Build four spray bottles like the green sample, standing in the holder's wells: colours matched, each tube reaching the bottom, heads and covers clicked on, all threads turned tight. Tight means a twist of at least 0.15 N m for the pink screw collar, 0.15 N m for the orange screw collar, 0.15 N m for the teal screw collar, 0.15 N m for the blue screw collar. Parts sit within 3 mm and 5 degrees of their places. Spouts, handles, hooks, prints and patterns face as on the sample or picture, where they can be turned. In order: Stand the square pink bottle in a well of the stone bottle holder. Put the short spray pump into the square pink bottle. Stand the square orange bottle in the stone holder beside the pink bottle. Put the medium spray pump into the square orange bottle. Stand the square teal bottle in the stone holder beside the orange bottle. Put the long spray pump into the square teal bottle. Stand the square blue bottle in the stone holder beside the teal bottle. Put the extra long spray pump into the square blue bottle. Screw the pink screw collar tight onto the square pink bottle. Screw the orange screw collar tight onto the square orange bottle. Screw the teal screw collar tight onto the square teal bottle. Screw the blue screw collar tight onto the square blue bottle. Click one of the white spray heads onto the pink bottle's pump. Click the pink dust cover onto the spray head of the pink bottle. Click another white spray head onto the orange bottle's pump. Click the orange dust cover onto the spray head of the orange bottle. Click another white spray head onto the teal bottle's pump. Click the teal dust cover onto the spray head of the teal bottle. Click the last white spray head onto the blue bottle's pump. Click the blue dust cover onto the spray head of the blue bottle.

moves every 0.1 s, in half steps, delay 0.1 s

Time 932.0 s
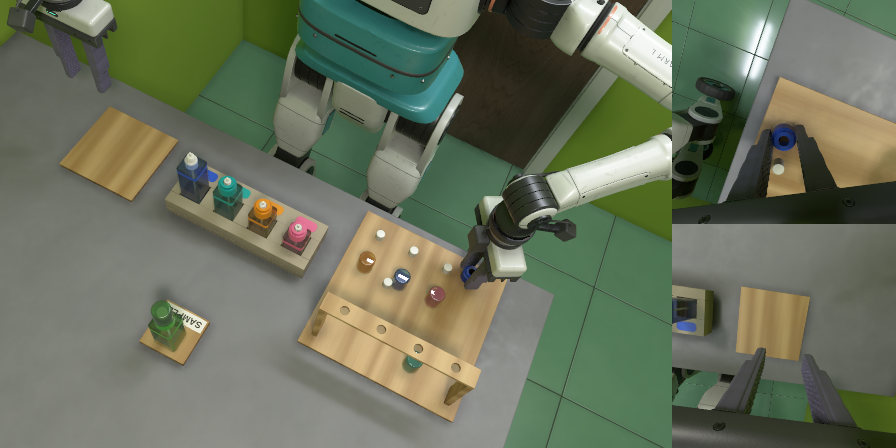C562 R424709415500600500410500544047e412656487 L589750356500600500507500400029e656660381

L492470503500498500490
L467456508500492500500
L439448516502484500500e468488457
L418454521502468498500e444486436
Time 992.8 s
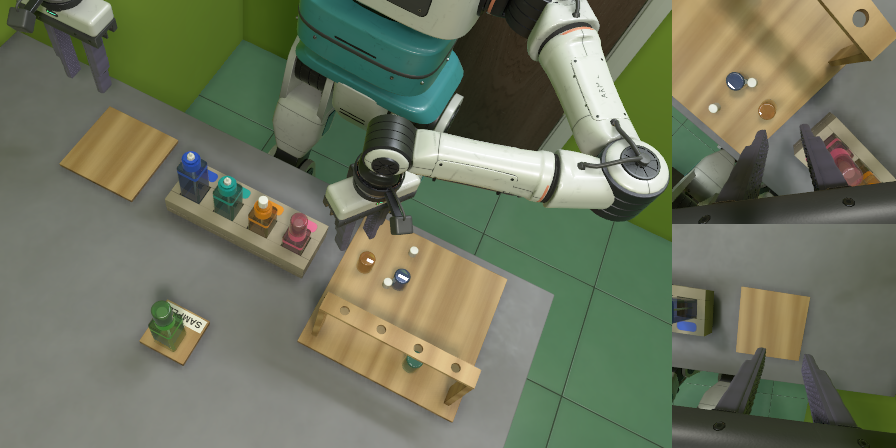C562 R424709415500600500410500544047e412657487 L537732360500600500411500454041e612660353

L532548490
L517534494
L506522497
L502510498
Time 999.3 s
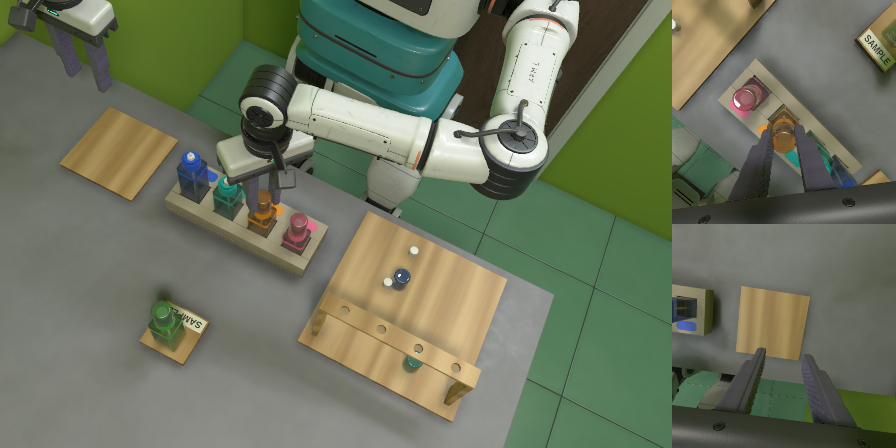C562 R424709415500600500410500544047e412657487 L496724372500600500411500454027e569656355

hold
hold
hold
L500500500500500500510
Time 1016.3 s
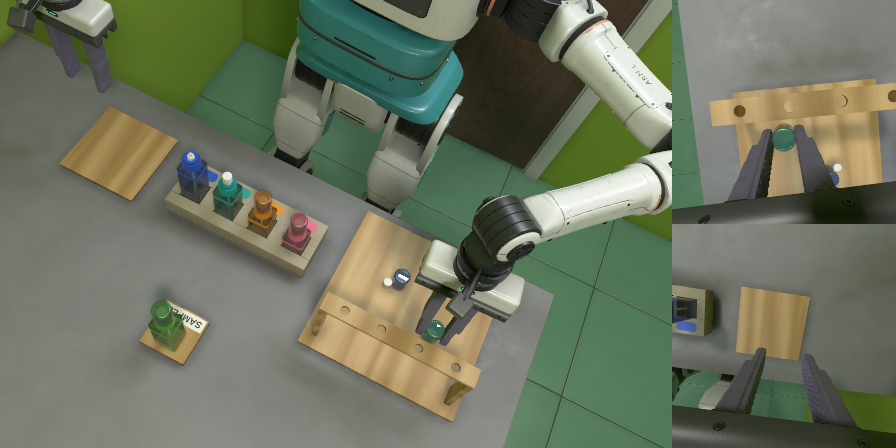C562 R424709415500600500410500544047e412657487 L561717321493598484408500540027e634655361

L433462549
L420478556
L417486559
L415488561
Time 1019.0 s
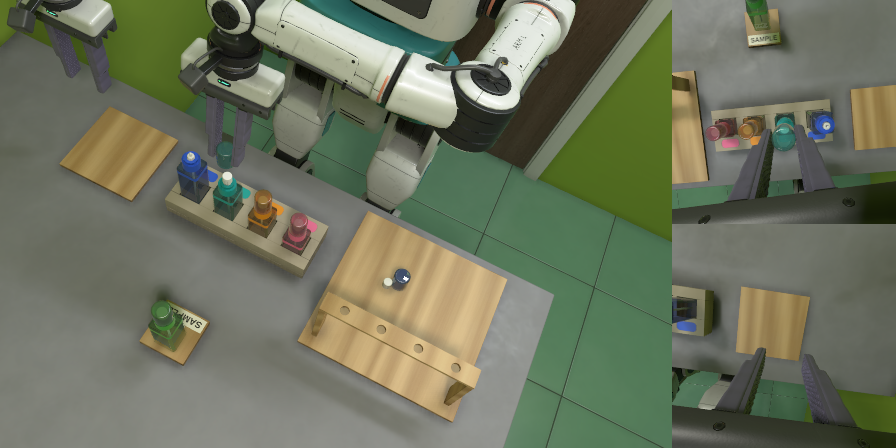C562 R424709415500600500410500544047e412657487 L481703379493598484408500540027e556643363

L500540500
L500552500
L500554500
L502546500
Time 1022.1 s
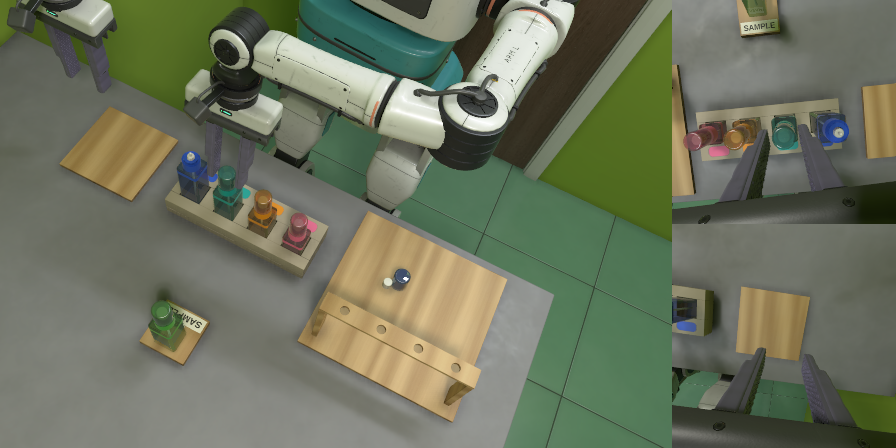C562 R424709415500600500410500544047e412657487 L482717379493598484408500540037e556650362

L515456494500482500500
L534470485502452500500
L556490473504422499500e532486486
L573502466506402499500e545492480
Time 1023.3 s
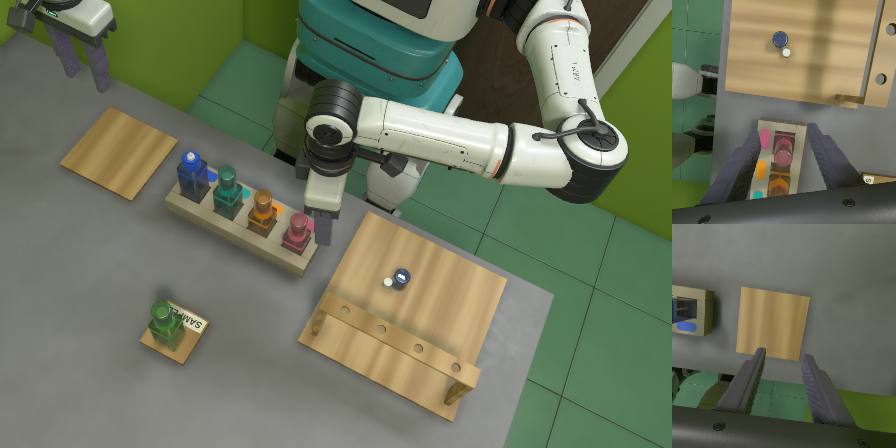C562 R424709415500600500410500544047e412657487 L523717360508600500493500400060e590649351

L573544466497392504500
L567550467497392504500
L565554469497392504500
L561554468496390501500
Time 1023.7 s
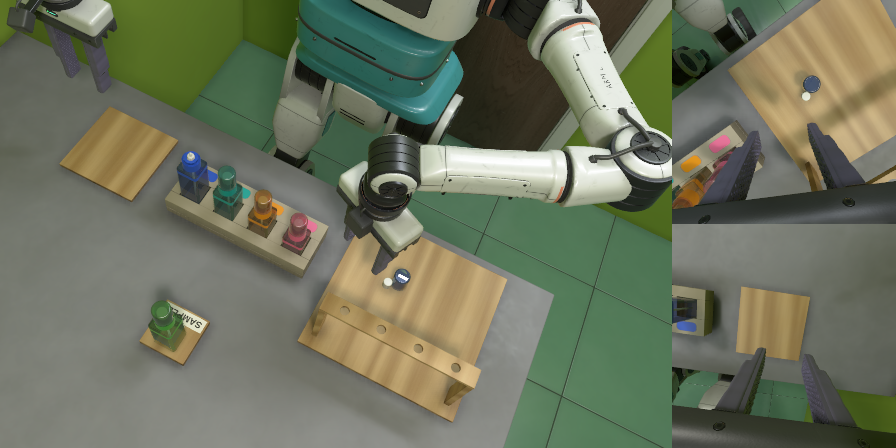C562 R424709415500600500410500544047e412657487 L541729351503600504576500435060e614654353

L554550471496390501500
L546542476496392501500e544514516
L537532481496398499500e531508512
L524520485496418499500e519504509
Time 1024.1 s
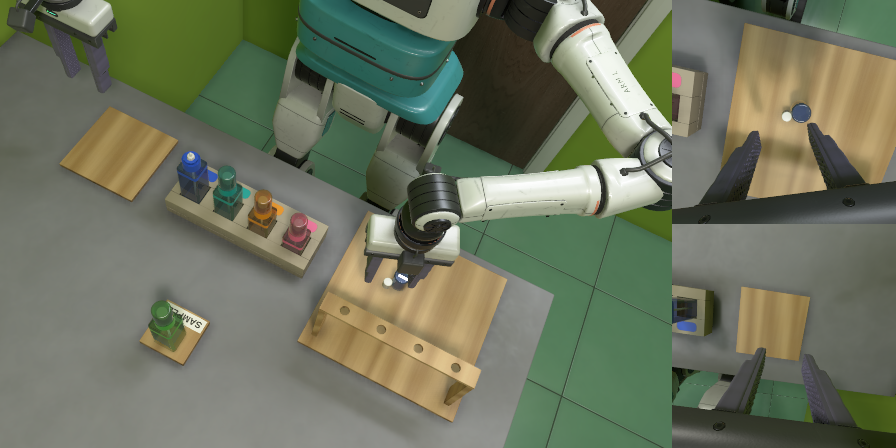C562 R424709415500600500410500544047e412657487 L551738346500600502599500511060e625658357

L515512492496442499500
L506506497498470500500
hold
hold
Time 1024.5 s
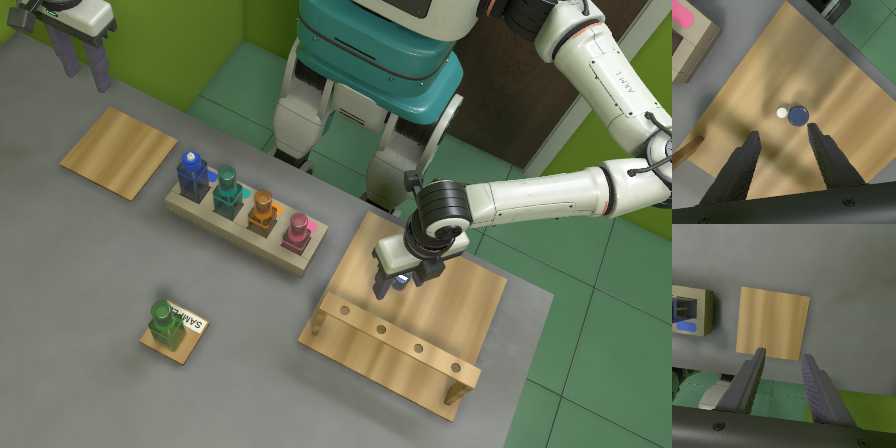C562 R424709415500600500410500544047e412657487 L553740345499600500593501537060e627659357

hold
hold
L500498500500518498500
L500498502500540498500
L497496504500568500500
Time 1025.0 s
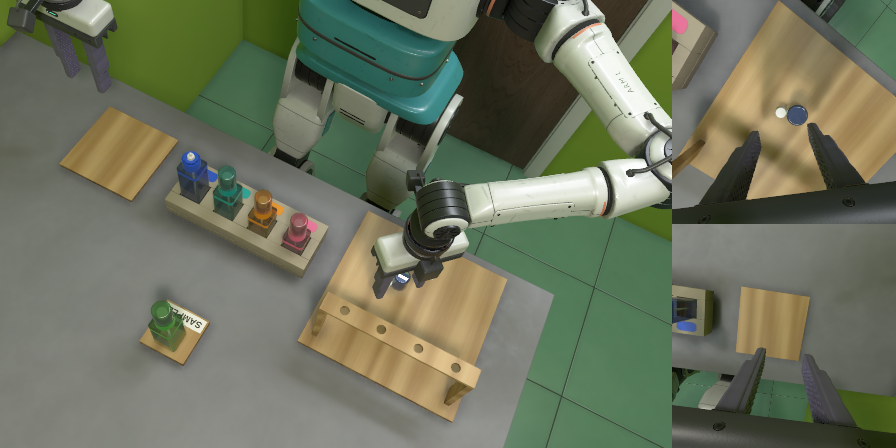C562 R424709415500600500410500544047e412657487 L553740345500600500597500523060e626659357

L497496506500590502500
L497498508500600500500e500494500
L497498510500604500468e498490500
L494498511500604500500
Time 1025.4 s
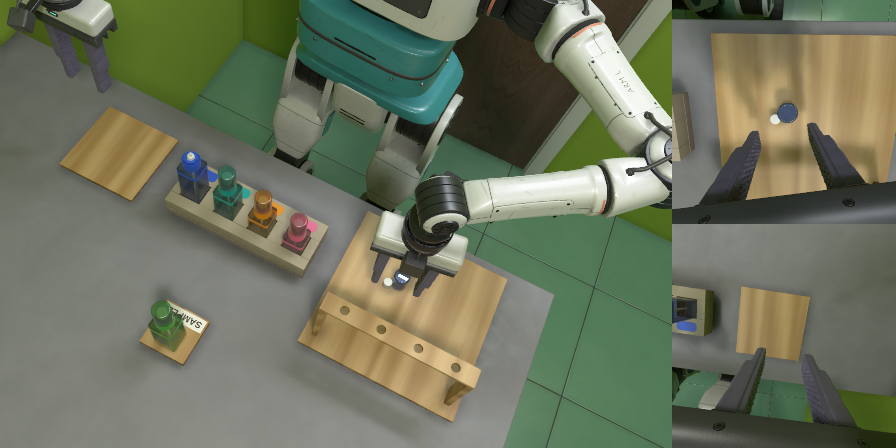C562 R424709415500600500410500544047e412658487 L553739346500600500588500452060e626658357

L496500514500602500500
L496506512500596500500
L497512510500586500500
L497518508500558500500
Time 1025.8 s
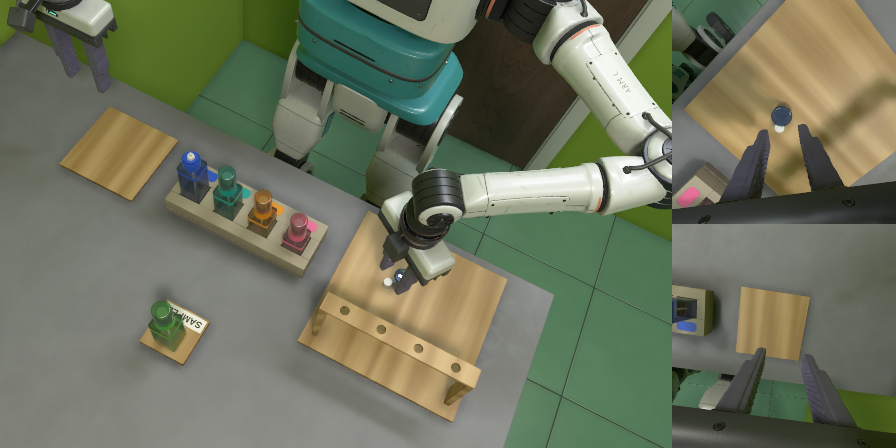C562 R424709415500600500410500544047e412658487 L552740349500600500541500409029e625658357

L497526506500528500500
L499526504500510500500
L500520502
L500510500
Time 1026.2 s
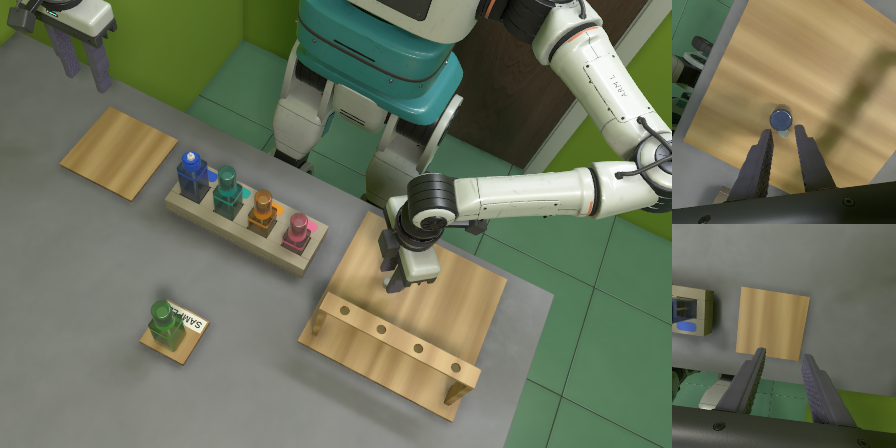C562 R424709415500600500410500544047e412658487 L552745350500600500521500402028e624661356

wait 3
L500500500
hold
hold
L500512500
L498522500
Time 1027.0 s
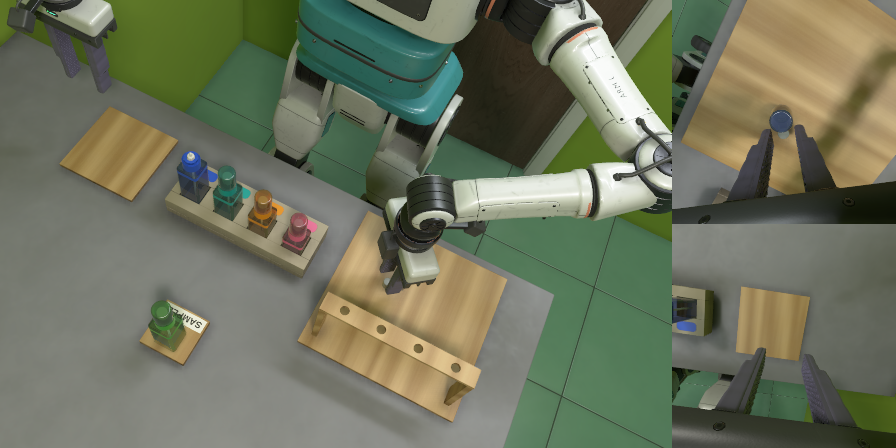C562 R424709415500600500410500544047e412658487 L551746350500600500521500402028e624661356

L498524500
L500518500500500500472
L500510500
hold
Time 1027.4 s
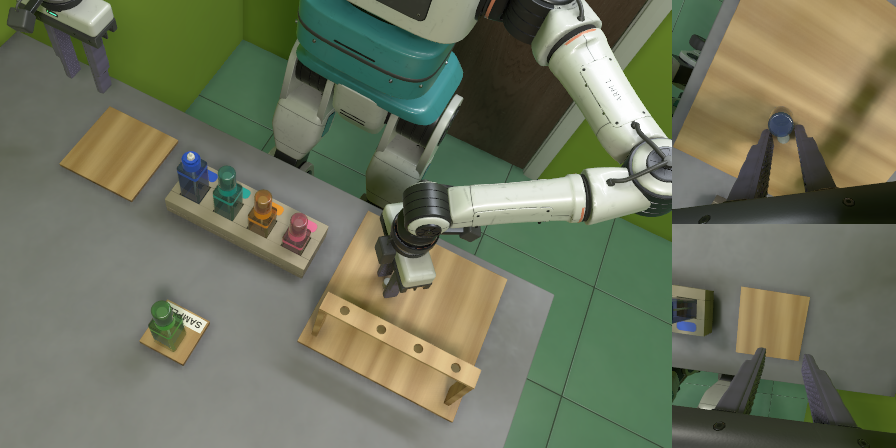C562 R424709415500600500410500544047e412658487 L551750350500600500522500402028e623663356

L500500500
hold
hold
L500498500
L500486500
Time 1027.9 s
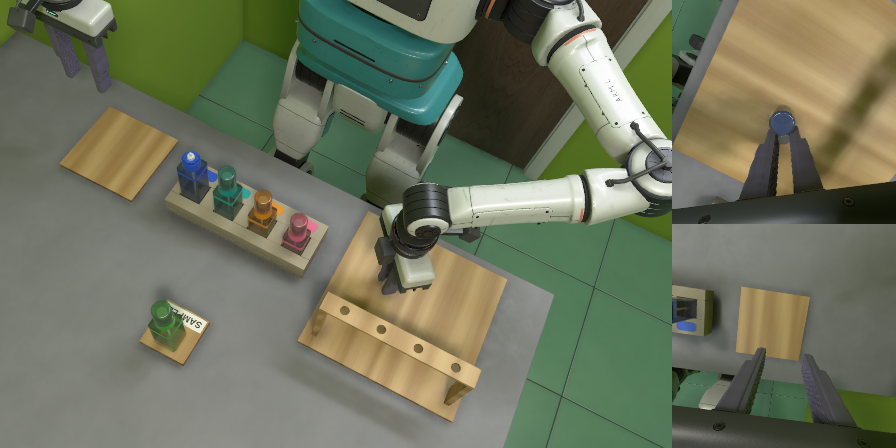C562 R424709415500600500410500544047e412658487 L551750350500600500521500402014e623663356

L498470502
L489446505
L477428509500496500500
L455428520502482500500
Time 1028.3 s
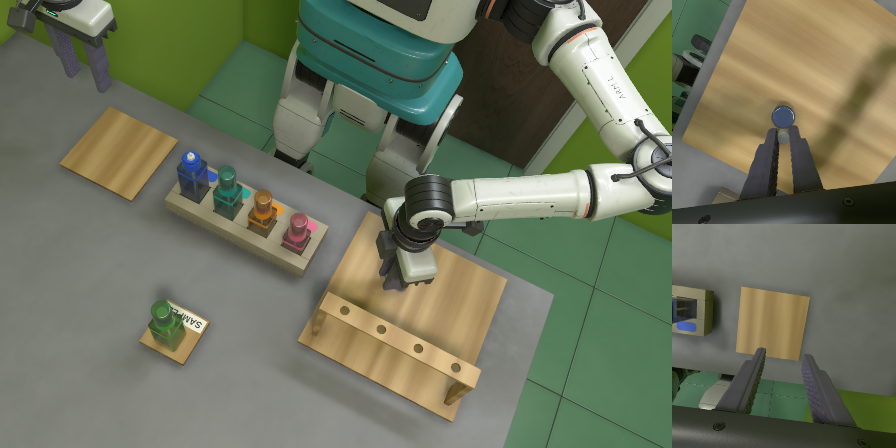C562 R424709415500600500410500544047e412658487 L550742350500600499522500402014e623659356

L435434530502466498500e438466481
L425442532500452498500
L421446534500442500500
L418448535500438502500
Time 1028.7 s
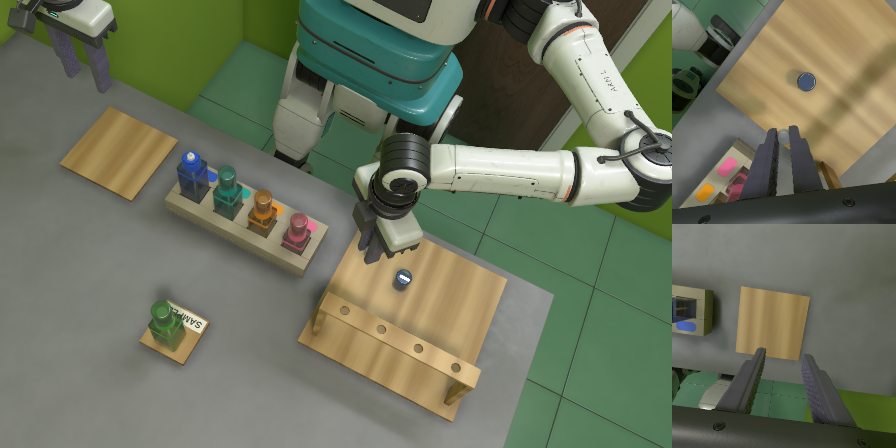C562 R424709415500600500410500544047e412659487 L535727357501600500549500413014e608652352

L416452535500438500500
L414458535500440500500
L412464536500440502500
L410468538500438502500
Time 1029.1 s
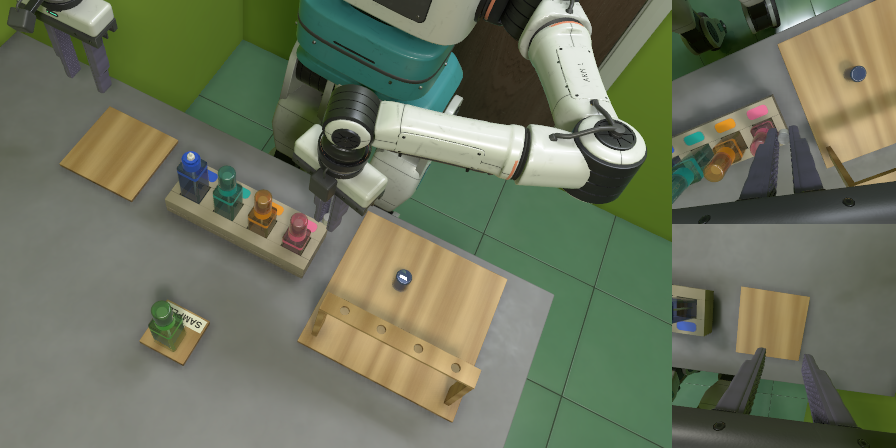C562 R424709415500600500410500544047e412659487 L519718364501600500580499440014e593648352

L410472538500438502500
L410474538500438500500
L410474538500438500500
L410474538500438502500
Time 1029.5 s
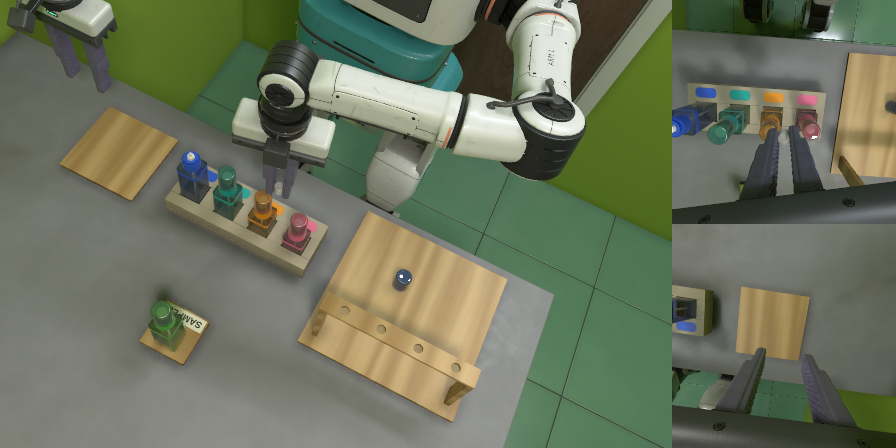C562 R424709415500600500410500544047e412659487 L499712372501600500598499482014e572643356

L410474538500440502500
L412474536500440502500
L417476533498438502500
L429484529498438502500
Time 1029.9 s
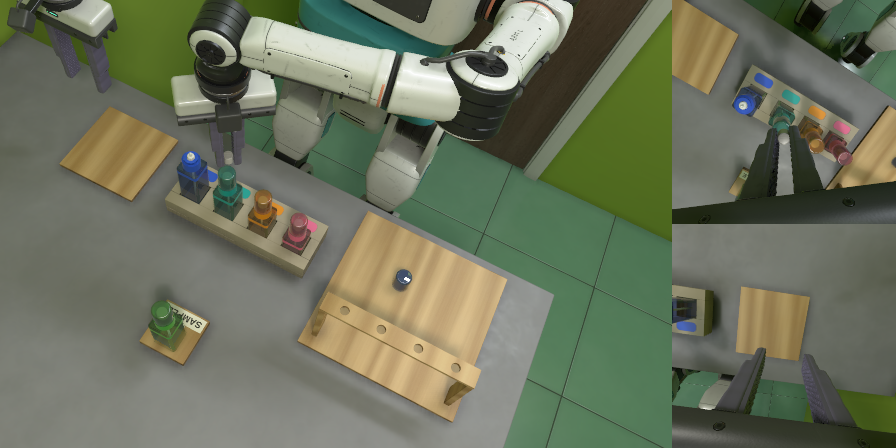C562 R424709415500600500410500544047e412659487 L477705382501600500594499534014e549639370

L444492523500442502500
L466504513500456502500
L483510506500470502500
L494508503500484502500
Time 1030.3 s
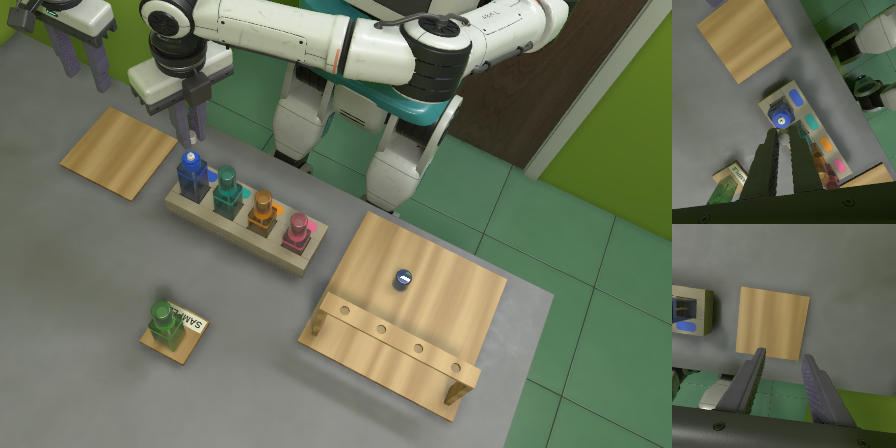C562 R424709415500600500410500544047e412659487 L467704386501600500576500565014e542639376

L498502500
hold
hold
hold
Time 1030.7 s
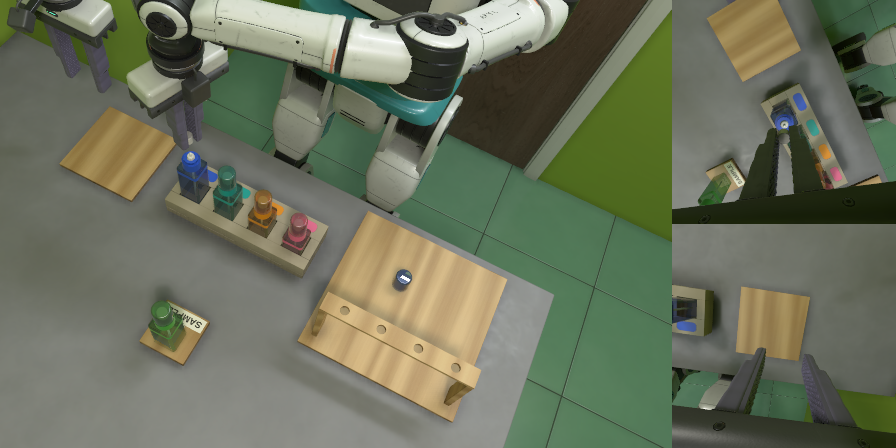C562 R424709415500600500410500544047e412659487 L467705386500600500571500570014e541639377

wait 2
L500510500
L502520500
L502530500
L500532500
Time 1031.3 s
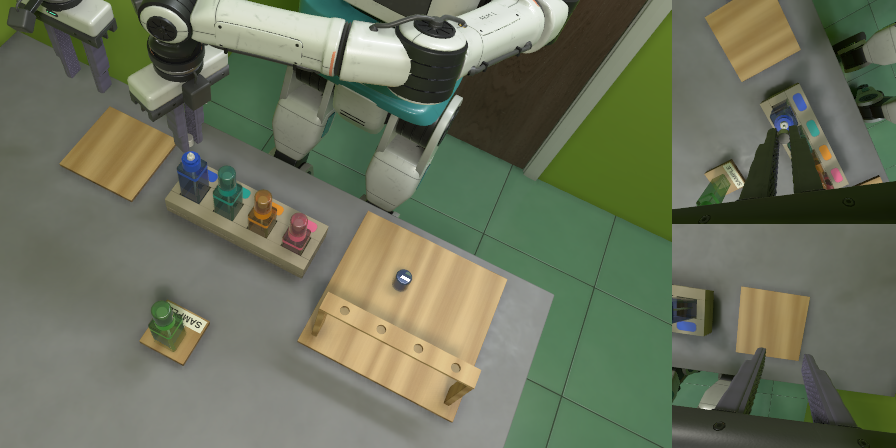C562 R424709415500600500410500544047e412659487 L467708386500600500571500570014e541641376

L500528500
L500522500
L500516500
L500512500
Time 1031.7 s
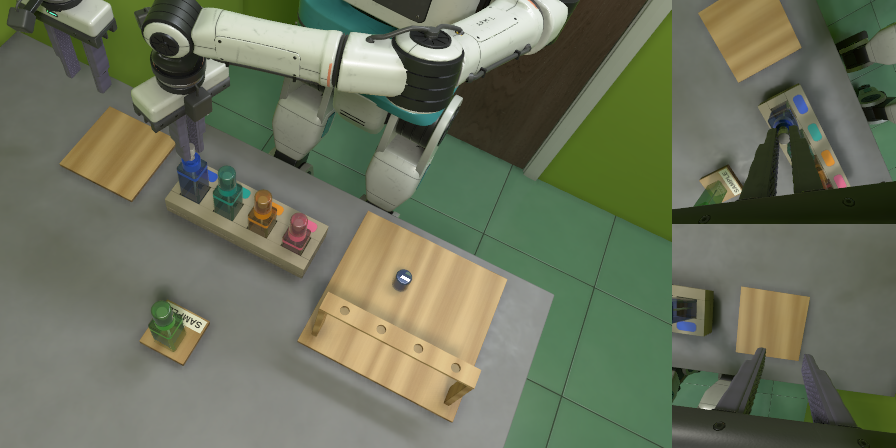C562 R424709415500600500410500544047e412659487 L467713387500600500571500570014e541643375

hold
hold
L500518498
L500526500
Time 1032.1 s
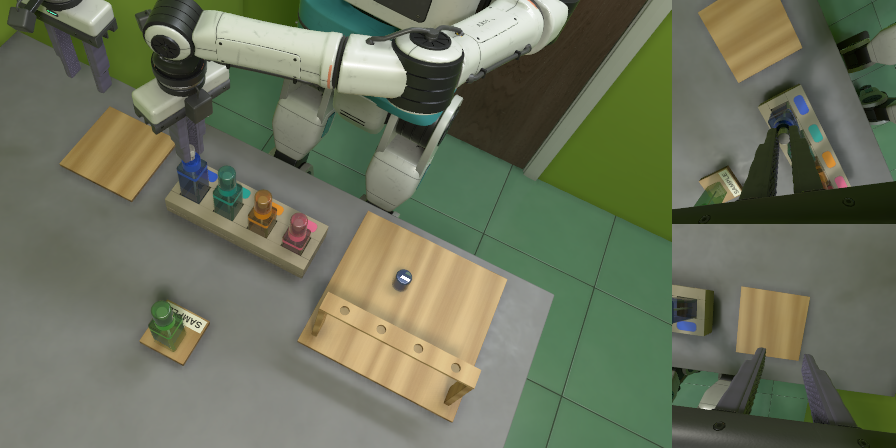C562 R424709415500600500410500544047e412659487 L467714387499600500571501570014e541643375

L500530500
L500532498
L500526498
L500524498500500498500
L500512498
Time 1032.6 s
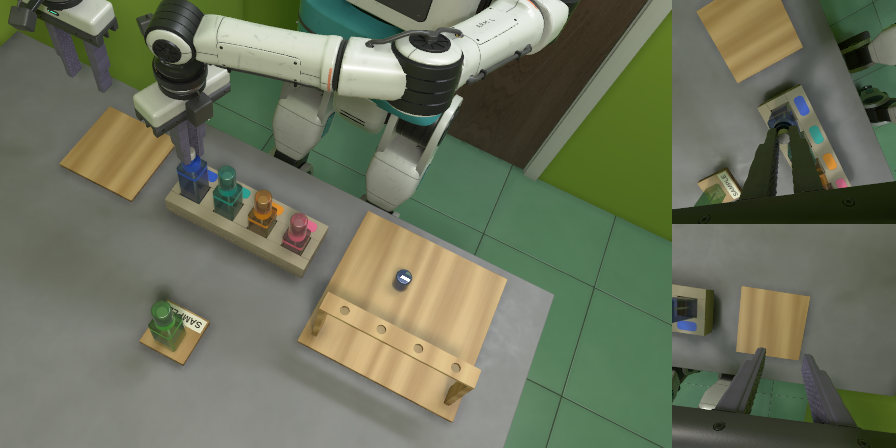C562 R425709415500600500410500544047e412659487 L467715387499600500571501570014e541644375

L500502500
L500500500
hold
L502500500
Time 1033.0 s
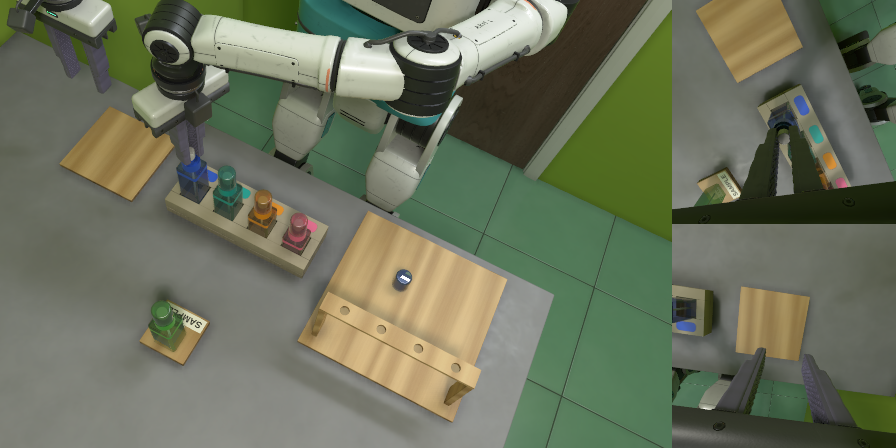C562 R424709415500600500410500544047e412659487 L467715386500600500571500570014e541644375

hold
hold
L500500500500500500511
hold
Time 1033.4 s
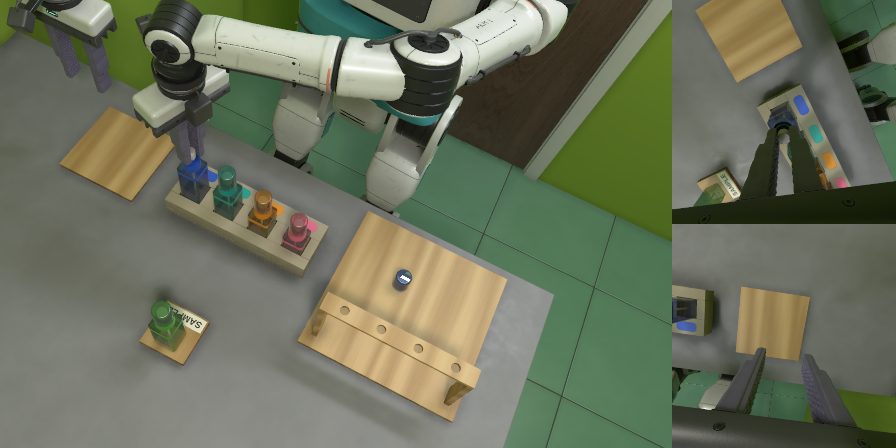C562 R424709415500600500410500544047e412659487 L467715386500600500571500570014e541644375

hold
hold
hold
L502490500
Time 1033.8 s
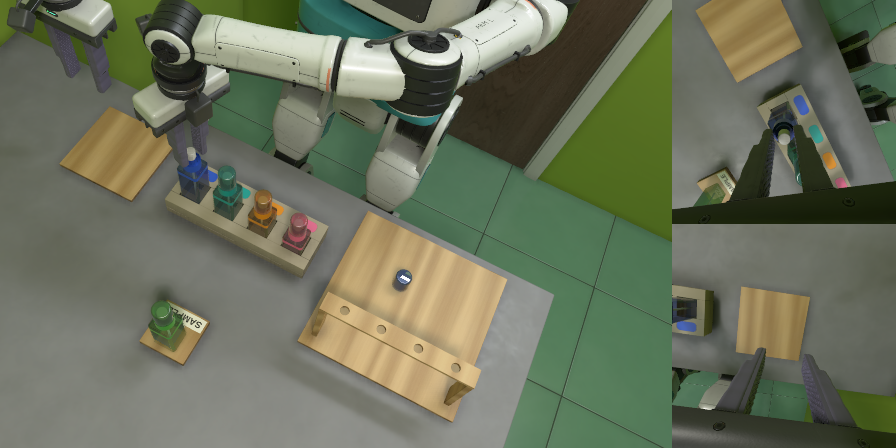C562 R424709415500600500410500544047e412659487 L467715386500600500571500570025e541644375

L504476499
L521468491
L545468482
L568480473
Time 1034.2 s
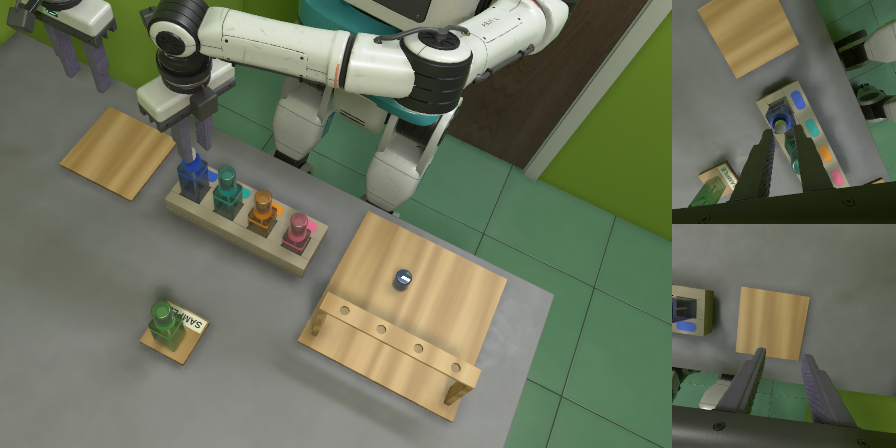C562 R424709415500600500410500544047e412659487 L472709384500600500571501570025e546640372

L585496467
L594506464
L596512463500500498516e589490456
L594518464
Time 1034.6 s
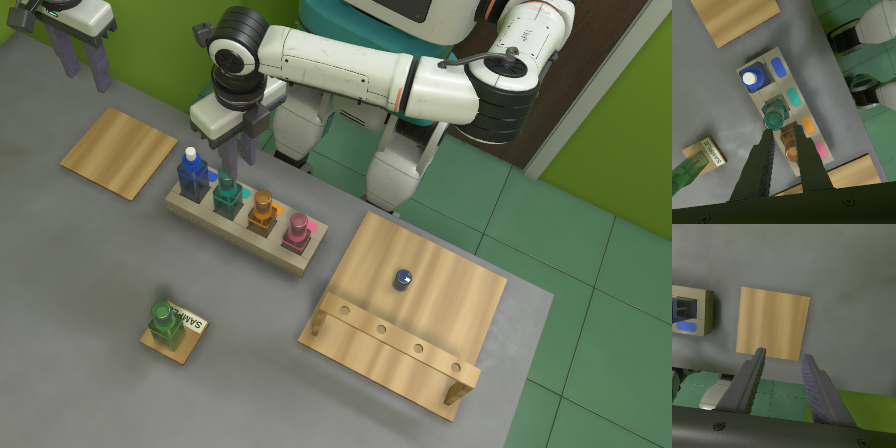C562 R424709415500600500410500544047e412659487 L489709378499600500571501570025e560638363

L594522464
L594526464
L592528464
L591530466
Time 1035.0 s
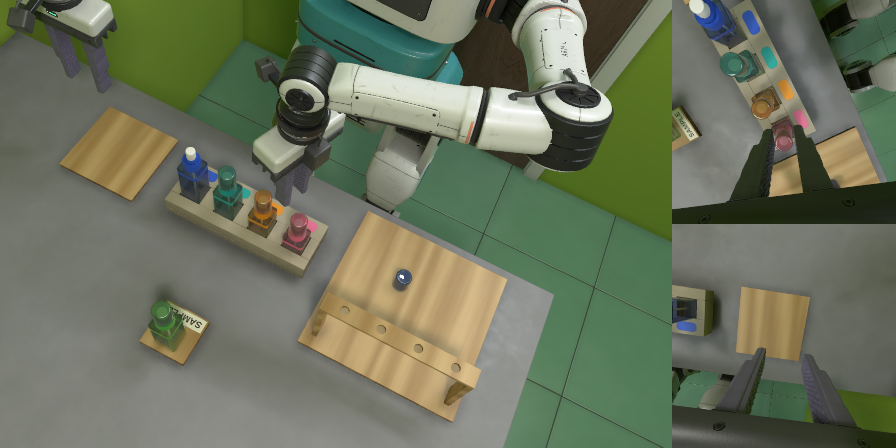C562 R424709415500600500410500544047e412658487 L509714370499600500571501570025e580638355

L589532466
L589536466
L587540468
L585544467
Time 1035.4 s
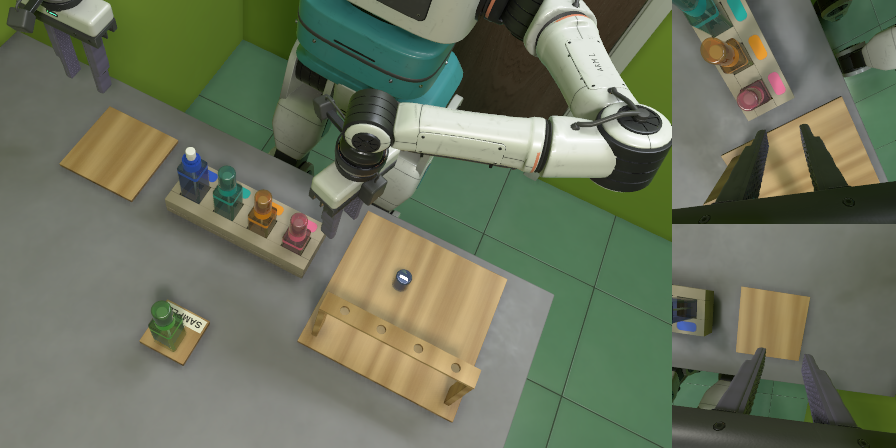C562 R424709415500600500410500544047e412658487 L532723361499600500571501570041e606644353

L583548467
L581548469e574520518
L577546470
L562542476
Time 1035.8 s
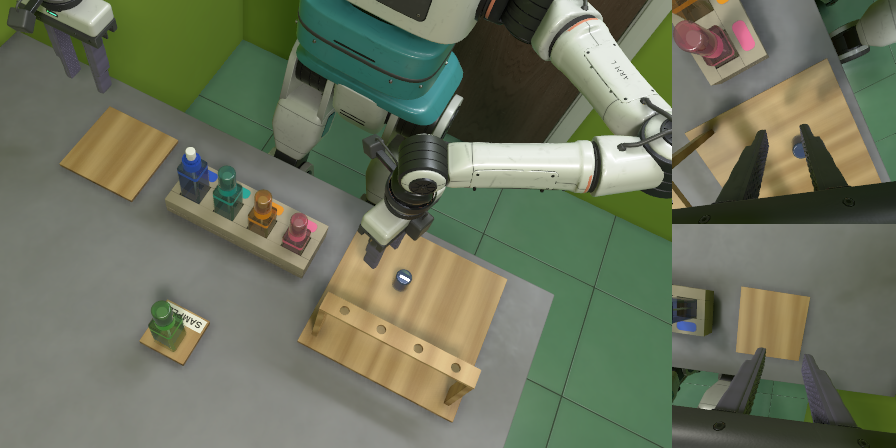C562 R424709415500600500410500544047e412658487 L547732355499600500571500570041e619649356

L549538482
L530530488
L515520494
L505512497
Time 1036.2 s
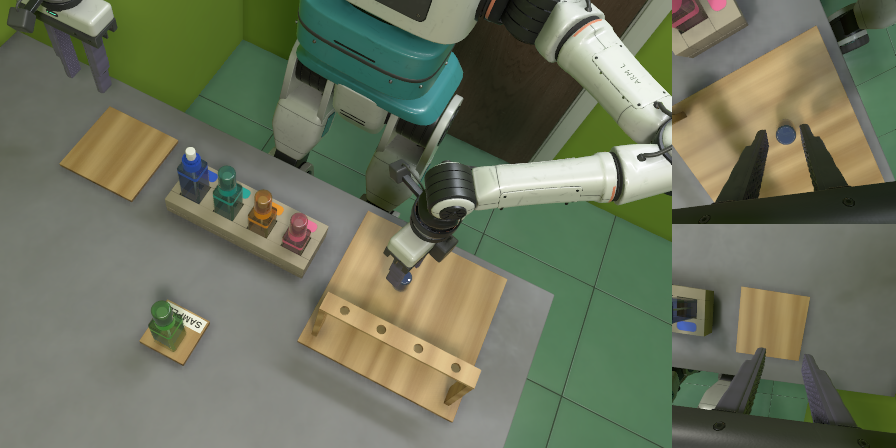C562 R424709415500600500410500544047e412658487 L556740351500600500571500570041e629653359

L500504498
hold
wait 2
L502508498
L504518499
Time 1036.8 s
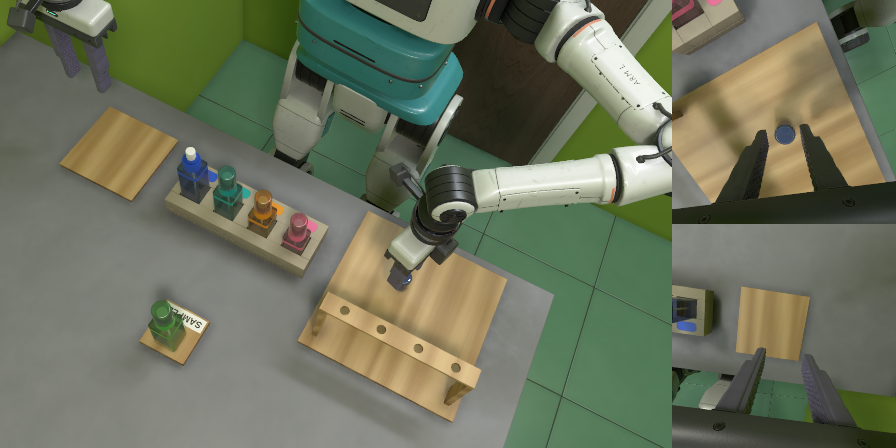C562 R424709415500600500410500544047e412658487 L557741351500600500571500570041e629654359

L504526499
L502530498
L500526500
L500518502
